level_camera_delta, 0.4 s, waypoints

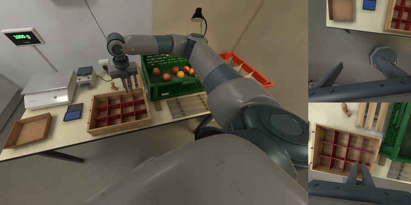R -147 454 423, 0 100 0, 96 0 30, 15. L -537 333 -25, 0 100 0, 88 0 48, 128. Base. Head -29 54. Camera 681, 0 81 59, 100 0 0

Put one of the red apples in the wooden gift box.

R501501502500500500500 L501500502500500500500 B540402587
